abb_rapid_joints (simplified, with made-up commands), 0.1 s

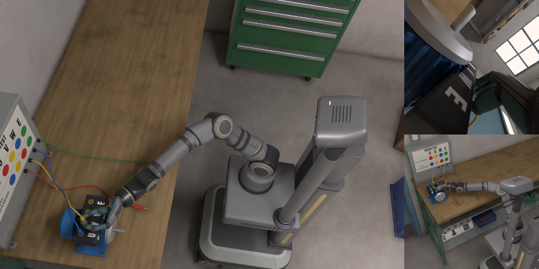R joints 12 46 67 78 -42 -10 -90, 615 383 164, 96 28 3, -28 96 2, 8, tips 14 27 104, 20 48 105, 6 49 105. Torso joints 347. Base. Camera 318 751 1285, -1 -55 -84, -99 -12 9
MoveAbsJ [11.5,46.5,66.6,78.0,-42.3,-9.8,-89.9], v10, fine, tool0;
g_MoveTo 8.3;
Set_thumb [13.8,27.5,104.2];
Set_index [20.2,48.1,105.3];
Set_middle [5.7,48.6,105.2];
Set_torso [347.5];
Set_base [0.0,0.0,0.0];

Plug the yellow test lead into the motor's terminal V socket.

MoveAbsJ [11.6,46.7,68.2,76.2,-43.4,-6.9,-89.4], v80, fine, tool0;
g_MoveTo 9.6;
Set_thumb [13.9,26.4,104.2];
Set_index [20.1,49.6,105.3];
Set_middle [5.7,50.0,105.1];
Set_base [-0.1,0.0,0.0];
